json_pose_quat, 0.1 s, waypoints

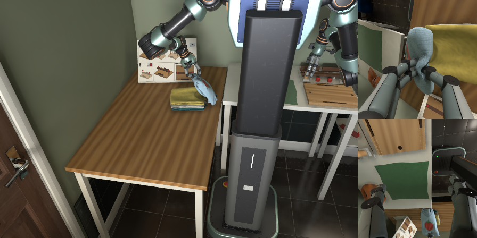R 370 -262 1042, 7 19 -98, -100 6 -6, 126, tips 0 -75 146, 12 74 147, -12 74 146. L 332 346 962, 10 -42 -90, -20 88 -43, 0, tips 0 13 145, 12 -4 147, -12 -1 146. Base. Camera -1096 82 1740, 77 21 -60, 23 -97 -5
{"right": {"position": [0.370, -0.262, 1.042], "rotation": [0.090, -0.682, 0.724, 0.045], "gripper": 0.126, "thumb": [0.000, -0.075, 0.146], "index": [0.012, 0.074, 0.147], "middle": [-0.012, 0.074, 0.146]}, "left": {"position": [0.332, 0.346, 0.962], "rotation": [0.025, -0.108, 0.969, -0.219], "gripper": 0.000, "thumb": [0.000, 0.013, 0.145], "index": [0.012, -0.004, 0.147], "middle": [-0.012, -0.001, 0.146]}, "base": [0.000, 0.000, 0.000]}

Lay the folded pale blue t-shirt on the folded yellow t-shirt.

{"right": {"position": [0.370, -0.262, 1.041]}, "left": {"position": [0.324, 0.360, 0.958], "rotation": [0.025, -0.108, 0.970, -0.215], "thumb": [0.000, -0.007, 0.135], "index": [0.012, 0.013, 0.138], "middle": [-0.012, 0.015, 0.138]}, "base": [0.000, 0.000, -0.001]}
